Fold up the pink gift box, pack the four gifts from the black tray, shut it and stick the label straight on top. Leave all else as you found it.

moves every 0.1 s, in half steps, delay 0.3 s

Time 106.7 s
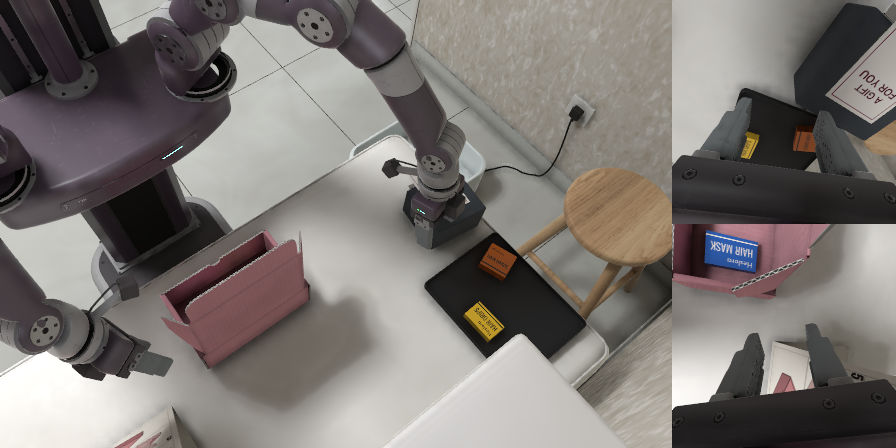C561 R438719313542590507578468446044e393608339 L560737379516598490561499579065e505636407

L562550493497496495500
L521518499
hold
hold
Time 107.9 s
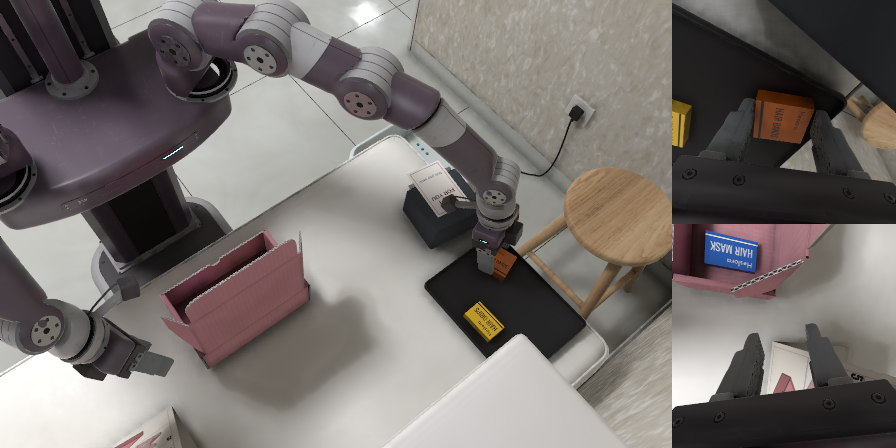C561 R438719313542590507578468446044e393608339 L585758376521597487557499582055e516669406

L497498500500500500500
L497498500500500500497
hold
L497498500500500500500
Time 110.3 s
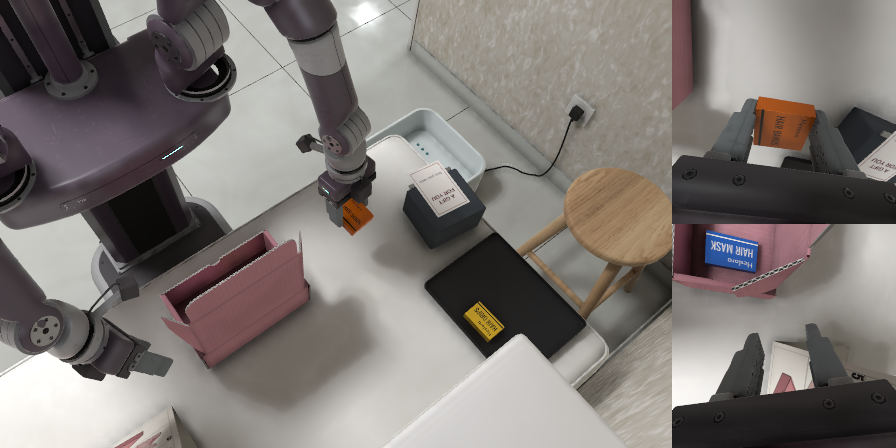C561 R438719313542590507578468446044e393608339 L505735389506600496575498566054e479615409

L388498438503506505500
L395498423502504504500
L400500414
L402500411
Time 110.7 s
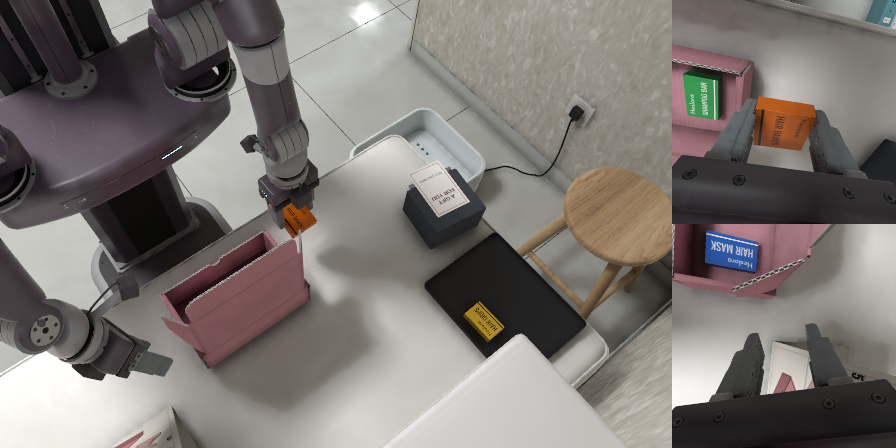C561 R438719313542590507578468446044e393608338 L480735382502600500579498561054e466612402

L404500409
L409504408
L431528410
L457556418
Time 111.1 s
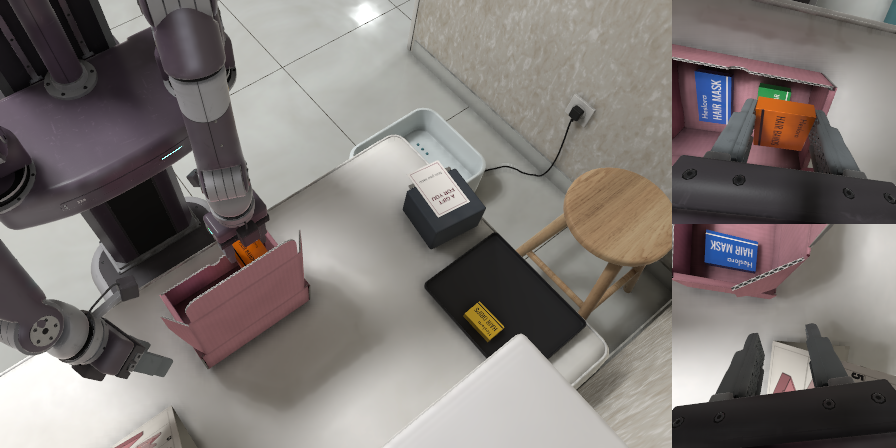C561 R438719313542590507578468446044e393608339 L460735364502600501580498560054e453615391

L479574446
L491574475
L497554495
L499534502
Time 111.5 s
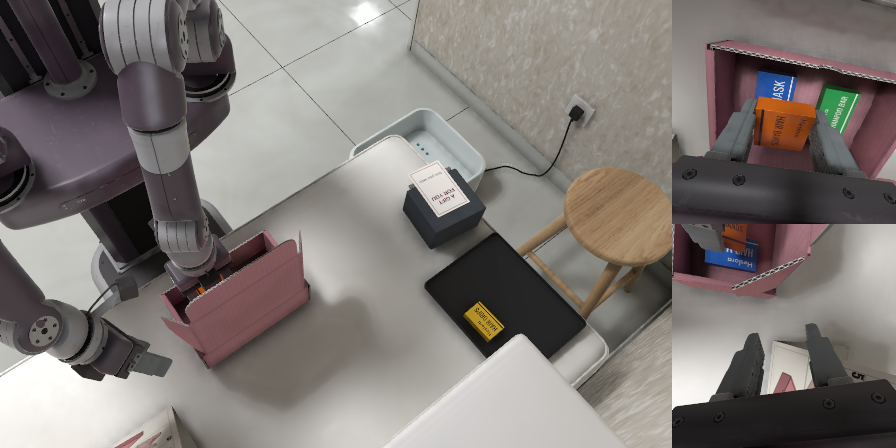C561 R438719313542590507578468446044e393608339 L450746348501600501580498560054e447626378

L499522502
L499520502
L502514501
hold
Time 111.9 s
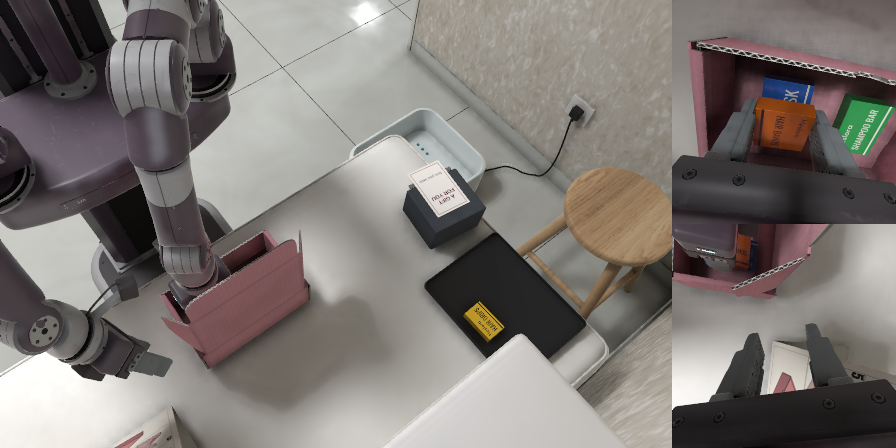C561 R438719313542590507578468446044e393608339 L449754347501600500580499560054e447633374

hold
hold
L500498503
hold
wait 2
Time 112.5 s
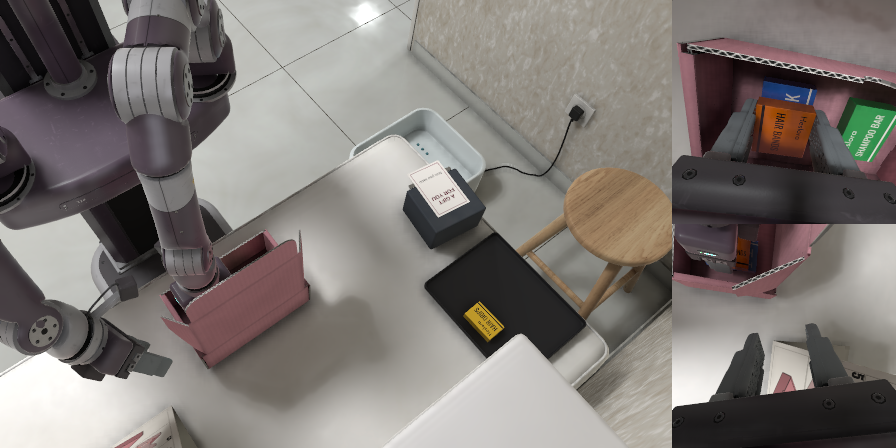C561 R438719313542590507578468446044e393608338 L449756347500600500580500561054e447635374

L499498502500500500511
hold
hold
hold
L502492501
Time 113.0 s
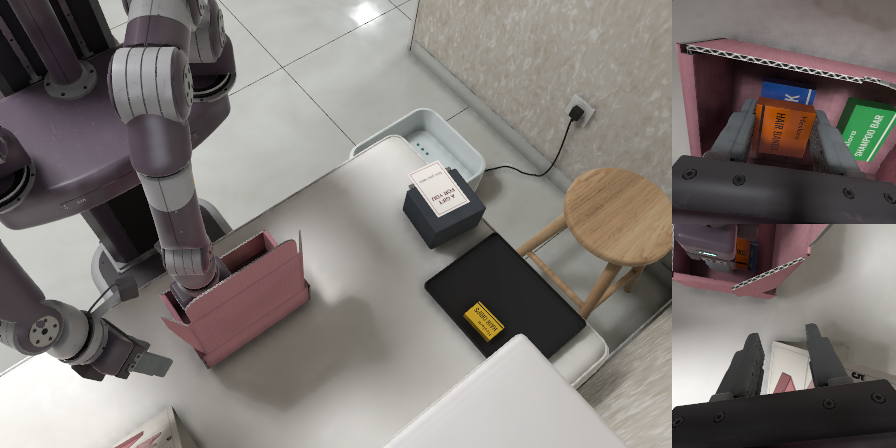C561 R438719313542590507578468446044e393608339 L449756347500600500580500560065e447635374

L502472501
L505450507
L517432521
L536432541
L561450568
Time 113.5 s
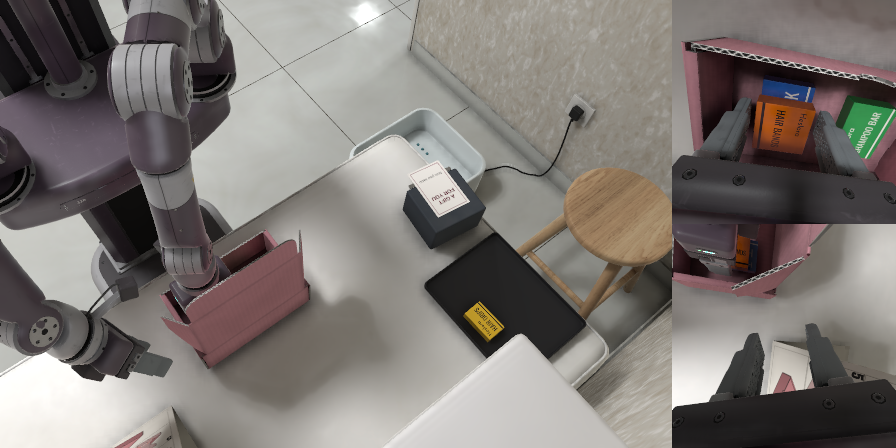C561 R438719313542590507578468446044e393608339 L449752347500600500580500560065e447630376

L577472586
L584486594
L586490595
L587494596
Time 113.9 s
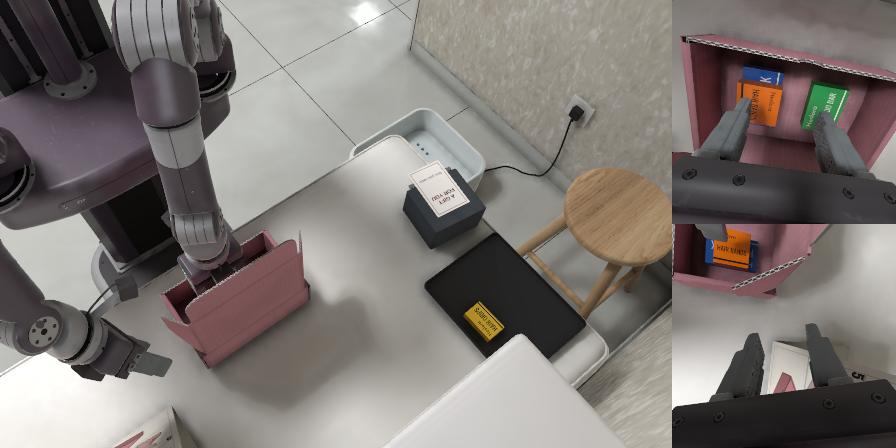C561 R438719313542590507578468446044e393608338 L459740357500600499580500560065e455619387

L592498587
L601500572501498498500
L611502549
L616506517498500496500
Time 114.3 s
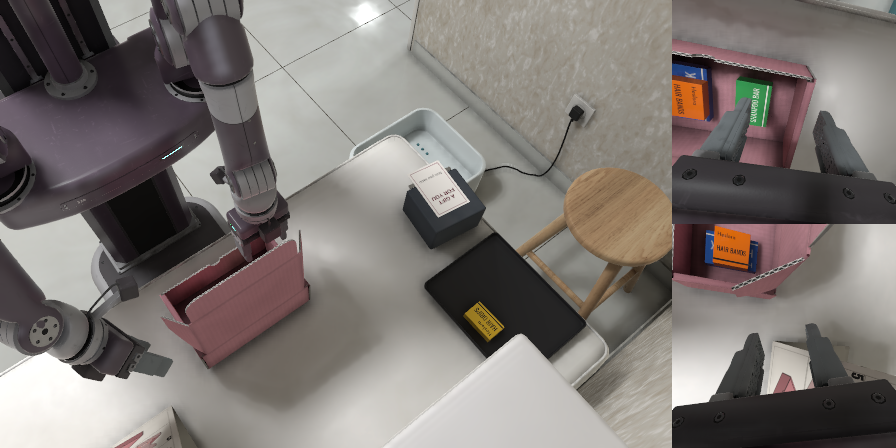C561 R438719313542590507578468446044e393608338 L477739377500600499580501560065e468616398

L617508487495500493500
L615510460493498489500
L614510445491498488500
L614510439489498489500
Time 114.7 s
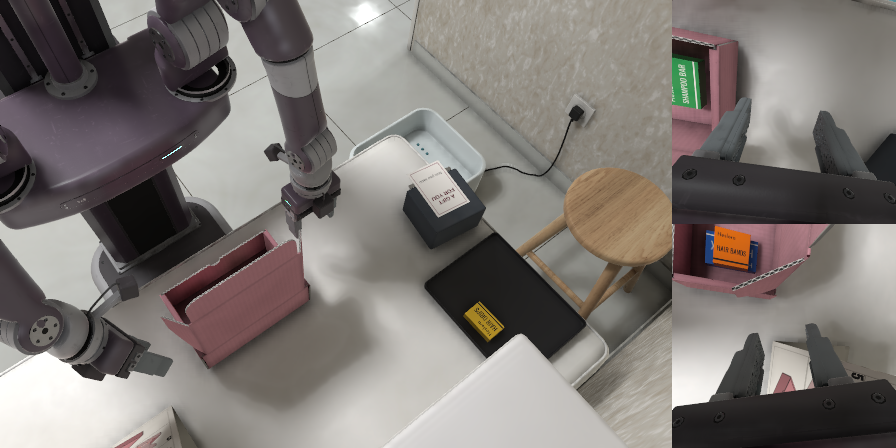C561 R438719313542590507578468446044e393608338 L501740384500600498579501561065e482619403

L614512439489498489500
L615512438489500489500
L615510438487500490500
L613510436487500490500
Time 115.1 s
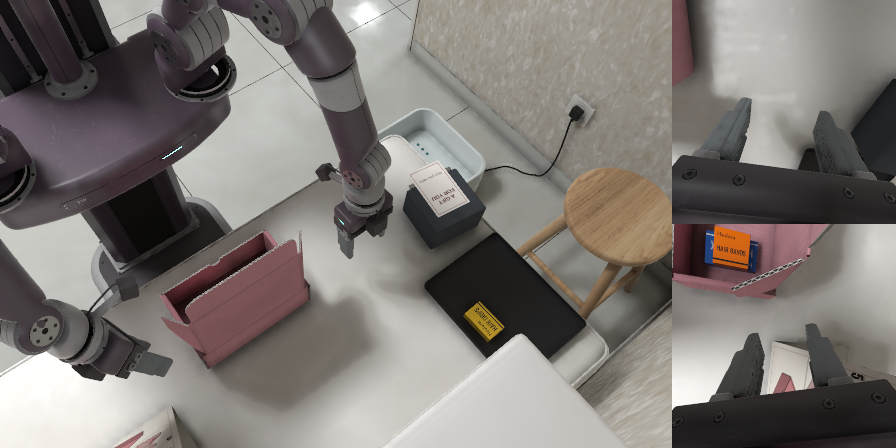C561 R438719313542590507578468446044e393608339 L525742372507599491579500562065e492628399

L615512438489498489500
L615512438489498489500
L612510438487498490500
L608510440487500490500
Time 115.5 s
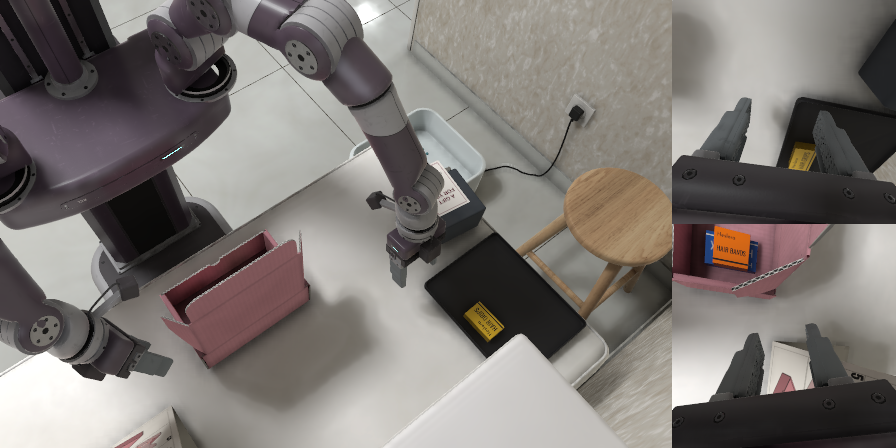C561 R438719313542590507578468446044e393608339 L549745359512598484579500562065e502642396

L595508447489500489500
L555504469
L519500489
hold
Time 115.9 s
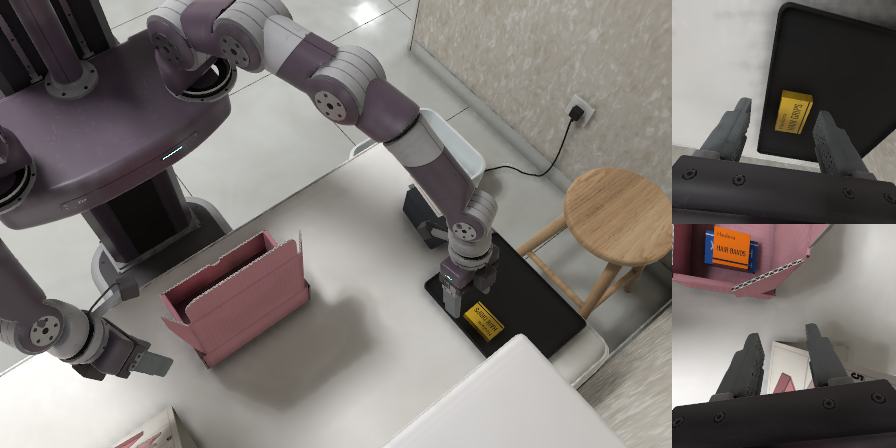C561 R438719313542590507578468446044e393608339 L572747346518596477578500562065e510664393

hold
L500516500498500499497
L500532500
L500540500500500500497
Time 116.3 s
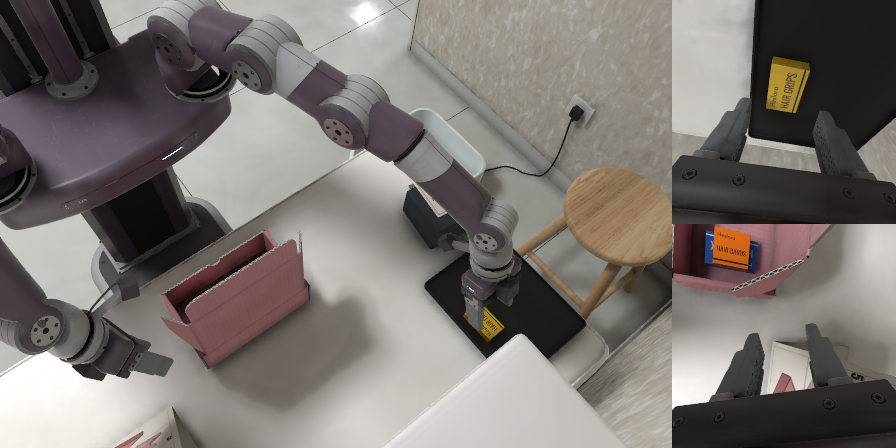C561 R438719313542590507578468446044e393608339 L577747343520595475578500562065e510668393

L497534500
L496528502498500499497
L499516502
L499508502500500500497
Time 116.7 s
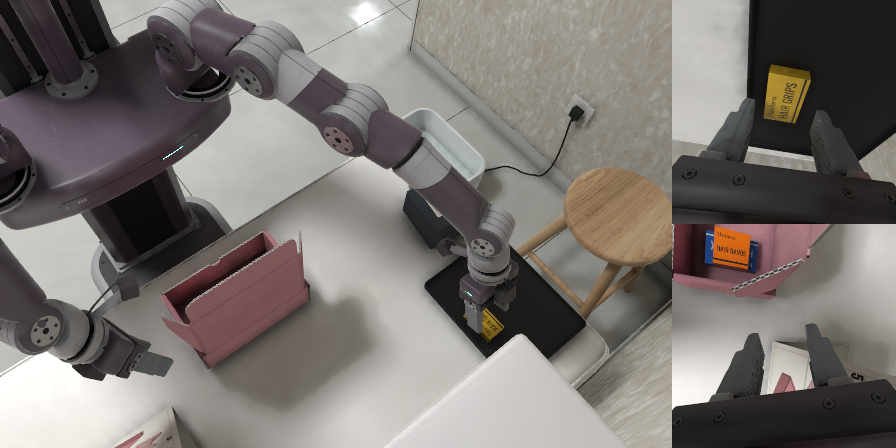C561 R438719313542590507578468446044e393608339 L577754343520595475578500562059e510676393

L497500500
L497498500500500500497
hold
L496498502500500500497
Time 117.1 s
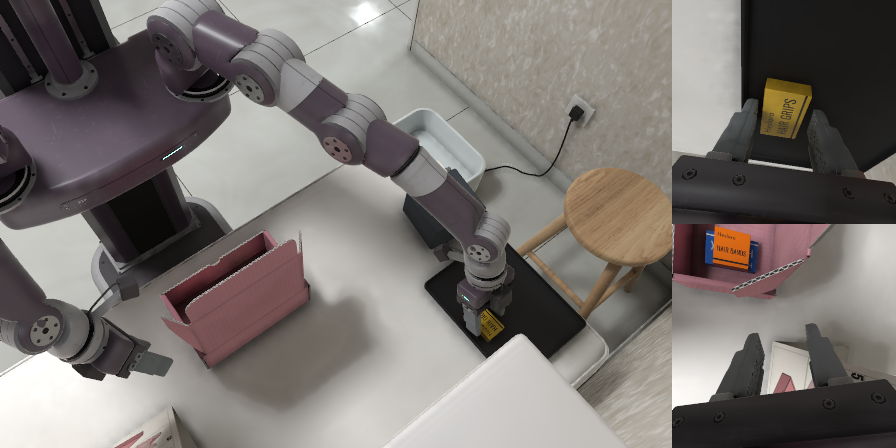C561 R438719313542590507578468446044e393608339 L577758343520595475578500562053e510680393

hold
L497496500500500500497
L499496502
L498498503498500499497
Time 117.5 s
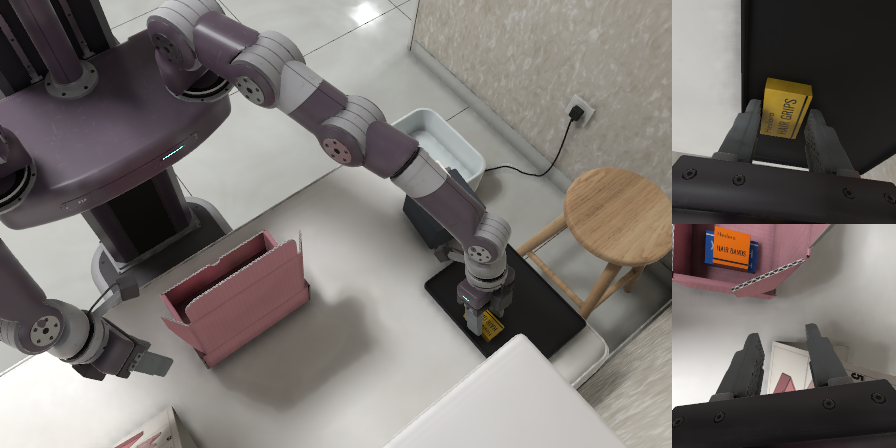C561 R438719313542590507578468446044e393608339 L577758343520595475578500562047e510680393

L496498502
L497496500500500500497
hold
L496498502500500500497
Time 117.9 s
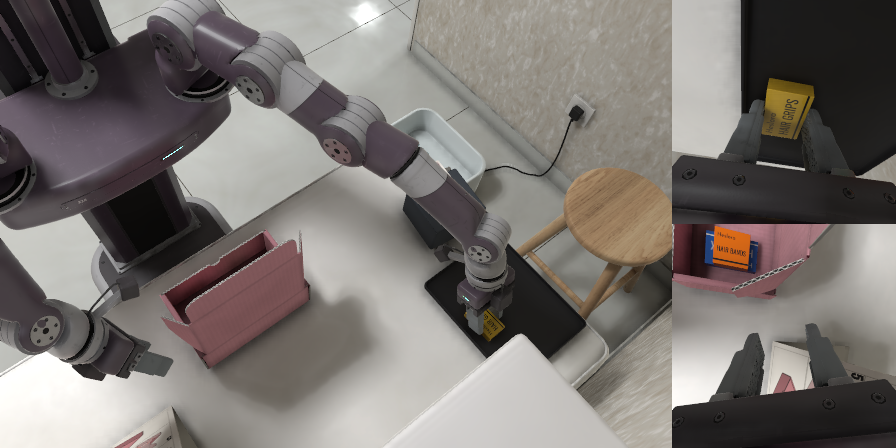C561 R438719313542590507578468446044e393608339 L577758343521594474578500562041e510679393

hold
hold
L491468505
L476442514502500501500
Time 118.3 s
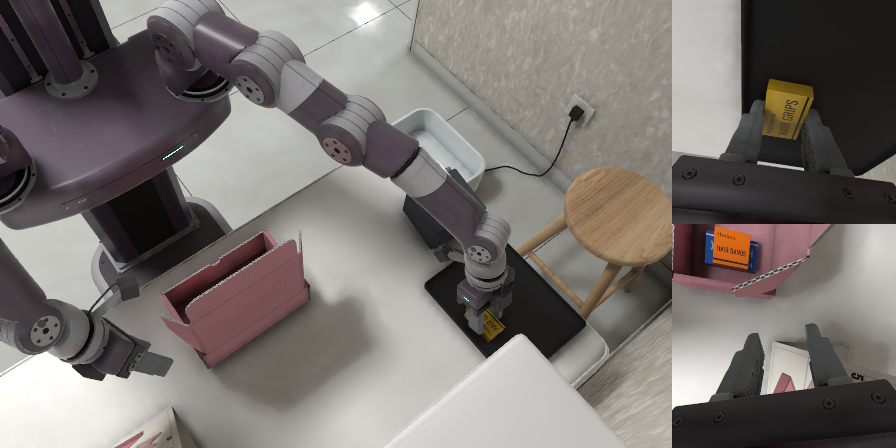C561 R438719313542590507578468446044e393608339 L577758343520594474578500562039e510679393

L440440534506500502500
L401460555509500507500
L384468564511500509500
L383472566511502509500
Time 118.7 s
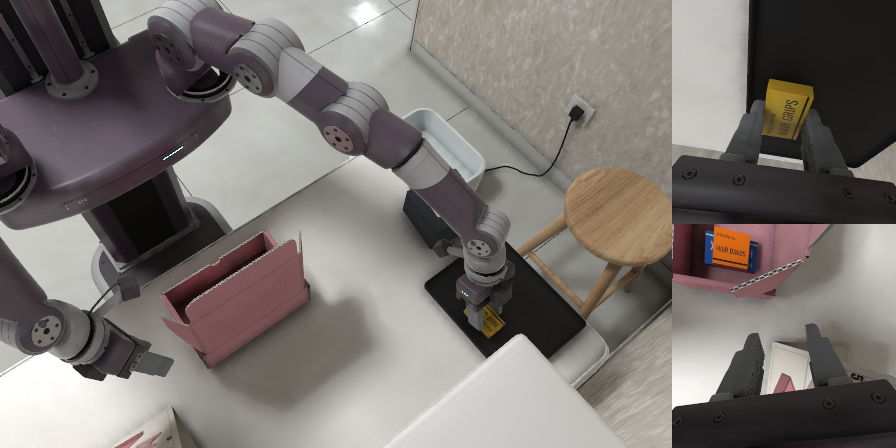C561 R438719313542590507578468446044e393608339 L574751345520595475578500562039e509662393

L384474567511502509500
L383474566510500510500
L383474566510500510500
L383474566511502509500
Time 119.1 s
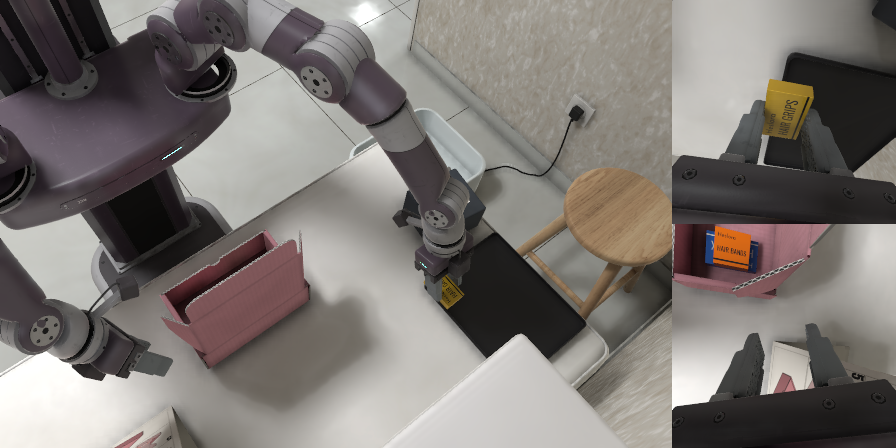C561 R438719313542590507578468446044e393608339 L551745358516597481579499562039e499638397

L384474567511502509500
L385474565511502509500
L385474565511500511500
L383474561511500511500
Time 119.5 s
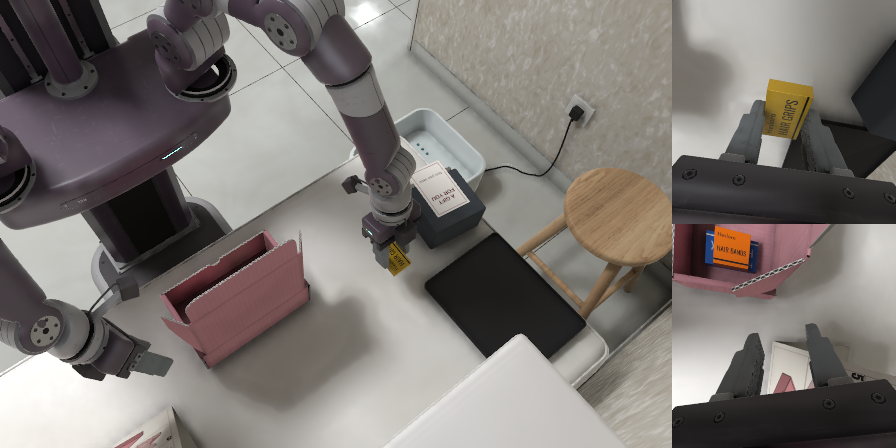C561 R438719313542590507578468446044e393608339 L526740372511599487579499561039e487624403

L383478543511502509500
L384484518509502507500
L388492481508500509500
L392498446507500508500
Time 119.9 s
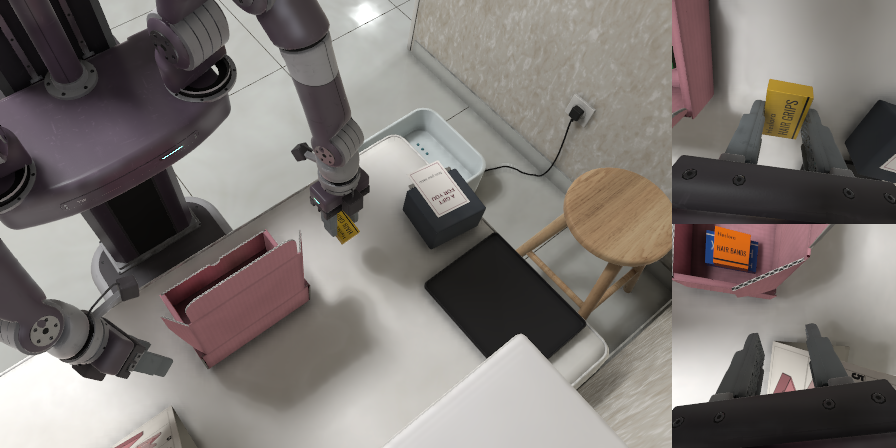C561 R438719313542590507578468446044e393608338 L503735384505600494579500561039e475614407

L407500417
L424508402
L446534407
L465562422499500502500
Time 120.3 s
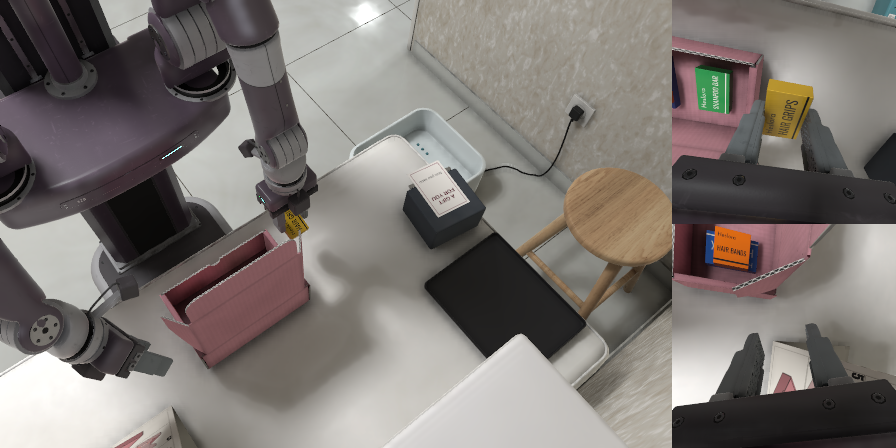C561 R438719313542590507578468446044e393608338 L480733378501600500580499561039e463613400

L481570452
L490564480
L495546496
L499530502
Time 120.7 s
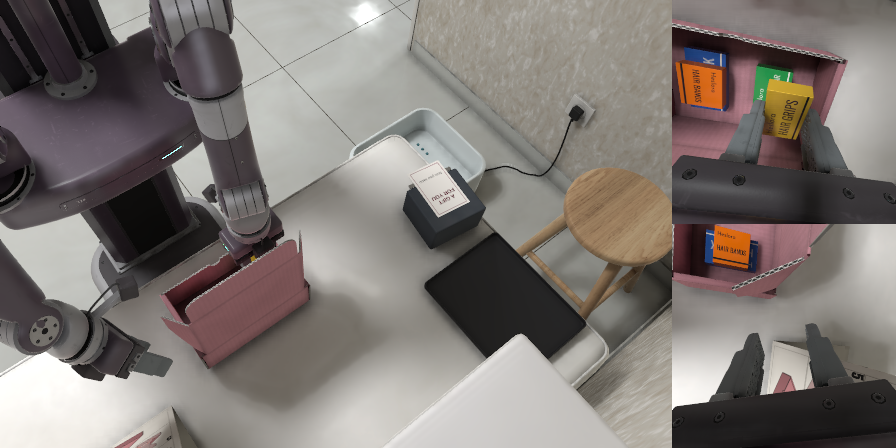C561 R438719313542590507578468446044e393608339 L470742360501600501580499561039e460623385

L500522500
L500520500
hold
L502506501
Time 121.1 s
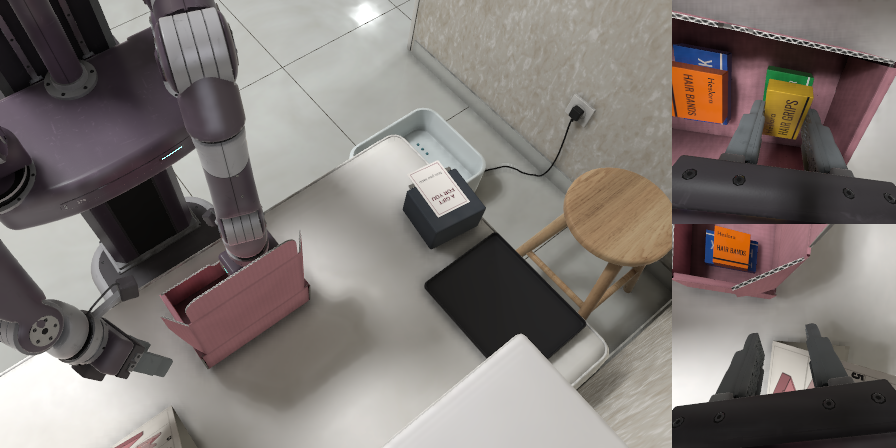C561 R438719313542590507578468446044e393608339 L469752358500600500580500561039e461630381

hold
hold
L499500502500500500511
hold
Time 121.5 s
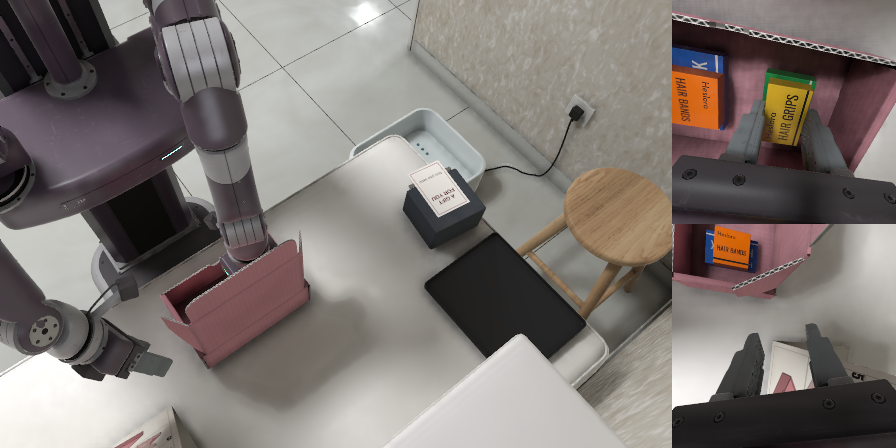C561 R438719313542590507578468446044e393608338 L469754358500600500580500560039e462631380

hold
hold
L500494503
L499478504
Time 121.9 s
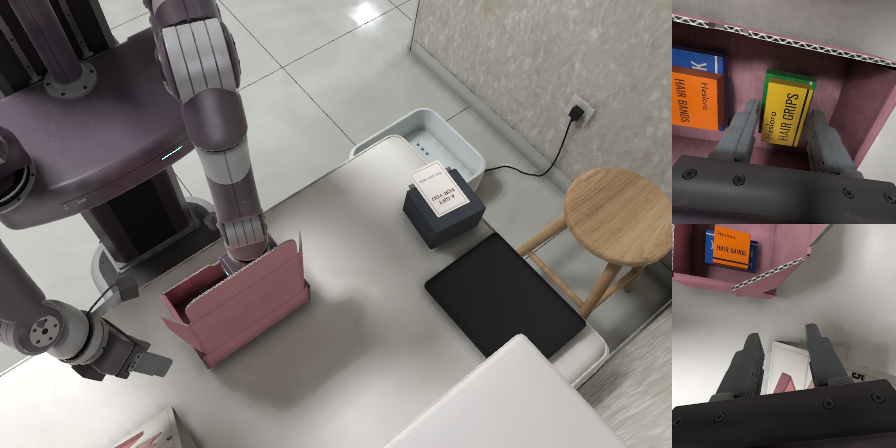C561 R438719313542590507578468446044e393608339 L469754358500600500580500560050e462631380

L497456508
L496436528499494502500
L499428550496486505500
L517436569493474509500
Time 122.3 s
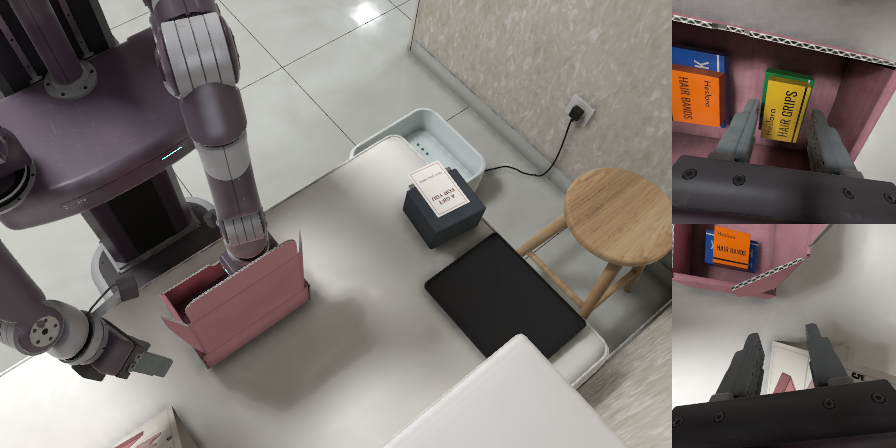C561 R438719313542590507578468446044e393608339 L469749359500600499580500560050e461627383

L535450578490464513500
L552460579487454513500
L563466572485446513500
L563468549488442516500
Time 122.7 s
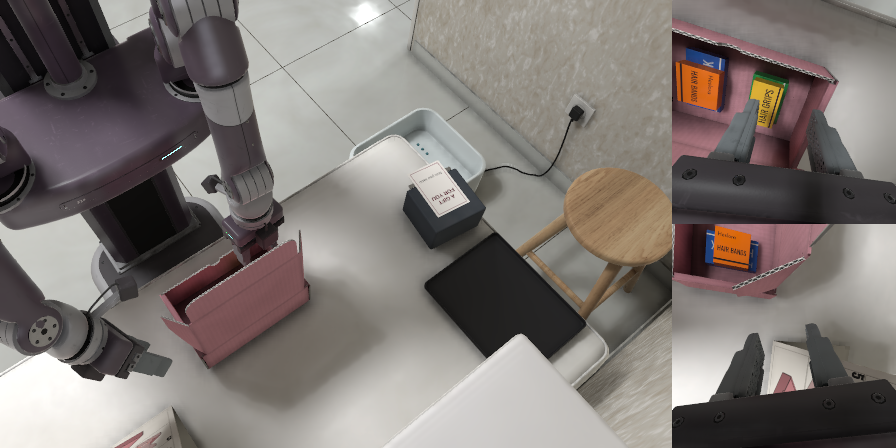C561 R438719313542590507578468446044e393608338 L472736372495600493568508573050e463615399

L560470524489438517500
L559472508490438520500
L557470499491438521500
L552470472491444521500
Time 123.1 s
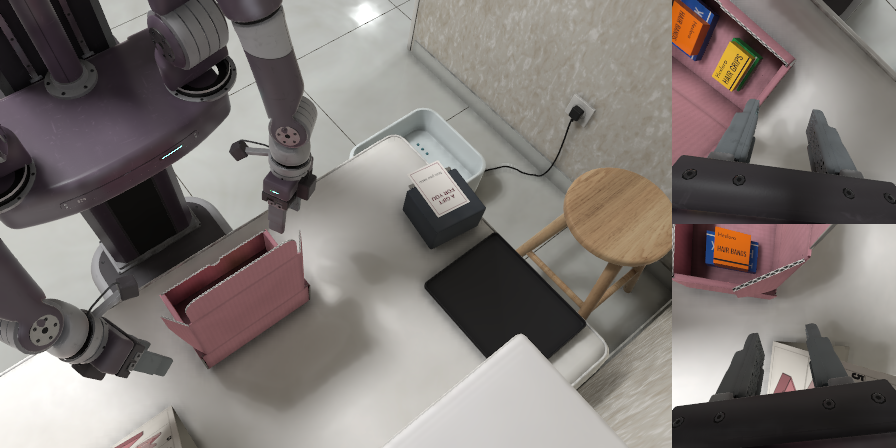C561 R438719313542590507578468446044e393608338 L485729382489597480531523592050e467612415

L546470442491452521500
L540470417492456519500
L535472410494462518500
L520482442494476511500
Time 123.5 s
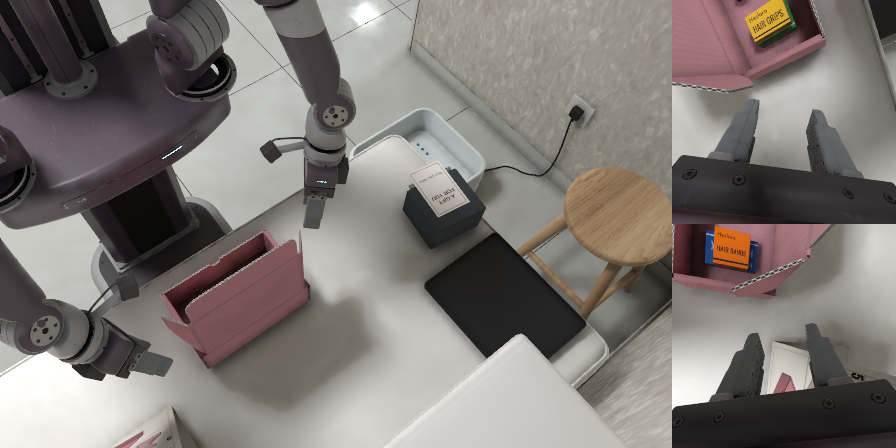C561 R438719313542590507578468446044e393608338 L497723376484593468487531594050e474612416

L506492479
hold
hold
hold
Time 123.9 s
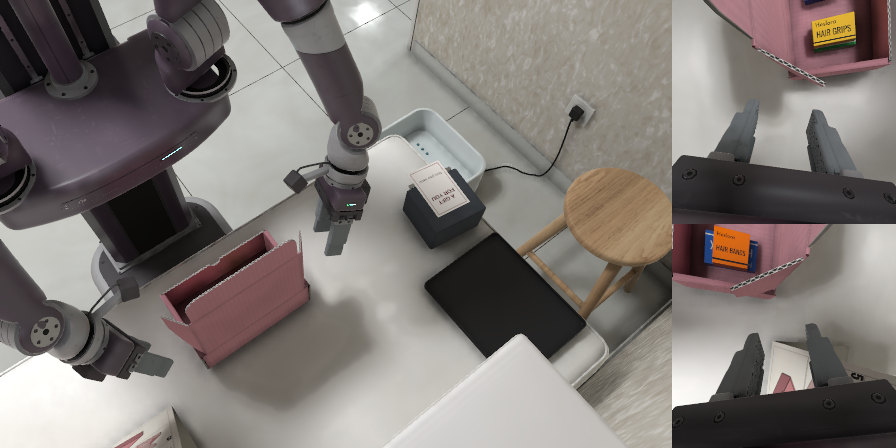C561 R438719313542590507578468446044e393608339 L502719364483591462467531589050e477613411

hold
L500500500
hold
hold
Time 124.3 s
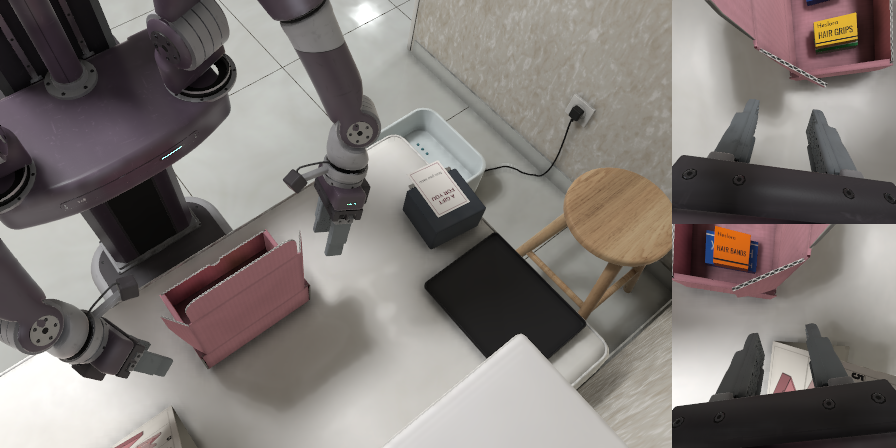C561 R438719313542590507578468446044e393608339 L502719364483591461467532589050e477613411

hold
R498498499 L498498499
R499498494 L499498494 B498502500
R499498489 L500498490 B496504500
R500498487 L500500487 B493505500
R500498484 L498498483 B492506500
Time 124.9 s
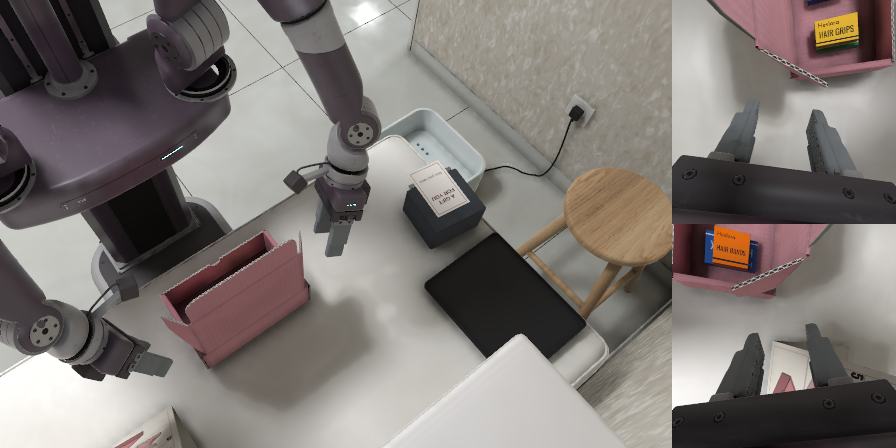C561 R438719312542590507578468446044e393608339 L502719363483591461468532589050e477613411

R497500478 L497498478 B490508500
R498500473 L498498473 B489509500
R499498472 L499500472 B489509499
R498498473 L501498473 B489509499
